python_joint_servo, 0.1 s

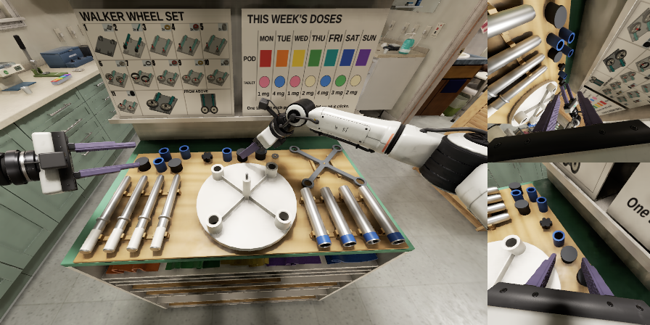R joints 81 28 -88 72 -92 48 -8, 658 -49 72, 39 47 -79, 77 -63 0, 64. L joints 97 85 -111 102 -16 38 46, 516 281 184, 53 -78 -33, 70 18 69, 44. Torso joints 380. Base. Head -3 44. Camera 152 -4 493, 72 -4 -69, -5 -100 0
right.servo_j([1.413, 0.481, -1.531, 1.257, -1.606, 0.839, -0.142])
right.gripper.move(0.064)
left.servo_j([1.688, 1.484, -1.932, 1.777, -0.284, 0.660, 0.795])
left.gripper.move(0.044)
torso.move(0.380)
base.move(0.000, 0.000, 0.000)
head.move(-0.048, 0.766)

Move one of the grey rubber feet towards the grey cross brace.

left.servo_j([1.707, 1.492, -1.906, 1.680, -0.359, 0.830, 0.756])
head.move(-0.050, 0.763)
